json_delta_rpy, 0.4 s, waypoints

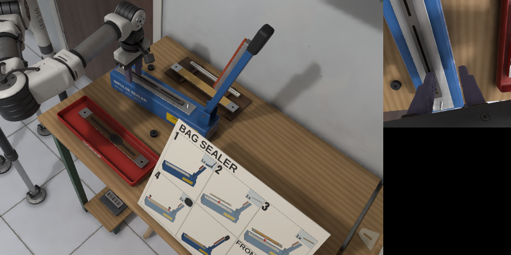R 567 152 925, 0 0 -100, -4 -100 0, 34. Base. Camera 1092 -437 1725, -26 53 -81, 83 55 9

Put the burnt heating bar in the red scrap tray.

{"arm": {"position": {"x": -7.0, "y": 30.1, "z": 3.9}, "rotation": {"roll": 0.0, "pitch": 0.0, "yaw": 1.0}}, "base": {"forward": 0.1, "left": -0.1, "turn_left": 0.0}}
